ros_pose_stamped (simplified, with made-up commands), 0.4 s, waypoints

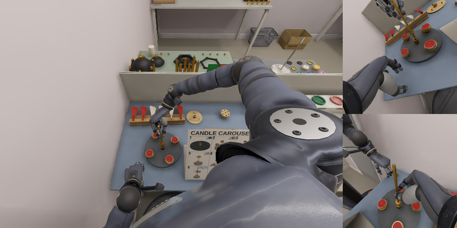R 396 -183 938, -57 24 -78, 35 94 3, 0, tips 17 37 124, 16 55 125, 6 45 62, -10 44 55, -22 42 51. L 308 -12 849, 0 0 -100, -91 42 0, 44, tips 15 -17 125, 24 -76 126, 6 -76 125, -10 -40 66, -22 -39 59. Base. Head -35 55. Camera 109 -42 1576, 46 -33 -82, -58 -81 0
right_pose: {position: {x: 0.3963, y: -0.1827, z: 0.9380}, orientation: {x: -0.163, y: -0.930, z: -0.073, w: 0.320}}
right_gripper: {position: 0.0000}
right_thumb: {thumb_x: 0.0167, thumb_y: 0.0373, thumb_z: 0.1242}
right_index: {index_x: 0.0162, index_y: 0.0546, index_z: 0.1255}
right_middle: {middle_x: 0.0064, middle_y: 0.0455, middle_z: 0.0625}
right_ring: {ring_x: -0.0102, ring_y: 0.0435, ring_z: 0.0555}
right_little: {little_x: -0.0219, little_y: 0.0419, little_z: 0.0506}
left_pose: {position: {x: 0.3080, y: -0.0124, z: 0.8487}, orientation: {x: 0.538, y: -0.843, z: 0.001, w: 0.000}}
left_gripper: {position: 0.0444}
left_thumb: {thumb_x: 0.0147, thumb_y: -0.0167, thumb_z: 0.1247}
left_index: {index_x: 0.0240, index_y: -0.0760, index_z: 0.1256}
left_middle: {middle_x: 0.0061, middle_y: -0.0762, middle_z: 0.1253}
left_ring: {ring_x: -0.0095, ring_y: -0.0403, ring_z: 0.0663}
left_little: {little_x: -0.0216, little_y: -0.0388, little_z: 0.0595}
base: {forward: 0.0000, left: 0.0000, turn_left: 0.000}
head: {pan: -0.619, tilt: 0.966}

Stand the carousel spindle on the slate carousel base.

right_pose: {position: {x: 0.3964, y: -0.1830, z: 0.9320}, orientation: {x: -0.161, y: -0.930, z: -0.078, w: 0.322}}
right_thumb: {thumb_x: 0.0177, thumb_y: 0.0513, thumb_z: 0.1192}
right_index: {index_x: 0.0190, index_y: 0.0414, index_z: 0.1194}
right_middle: {middle_x: 0.0063, middle_y: 0.0447, middle_z: 0.0632}
right_ring: {ring_x: -0.0103, ring_y: 0.0437, ring_z: 0.0553}
right_little: {little_x: -0.0215, little_y: 0.0419, little_z: 0.0505}
left_pose: {position: {x: 0.3079, y: -0.0124, z: 0.8486}, orientation: {x: 0.538, y: -0.843, z: 0.001, w: 0.000}}
left_gripper: {position: 0.0447}
left_thumb: {thumb_x: 0.0146, thumb_y: -0.0168, thumb_z: 0.1247}
left_index: {index_x: 0.0240, index_y: -0.0759, index_z: 0.1256}
left_middle: {middle_x: 0.0061, middle_y: -0.0768, middle_z: 0.1255}
left_ring: {ring_x: -0.0096, ring_y: -0.0402, ring_z: 0.0656}
left_little: {little_x: -0.0215, little_y: -0.0388, little_z: 0.0596}
head: {pan: -0.617, tilt: 0.966}
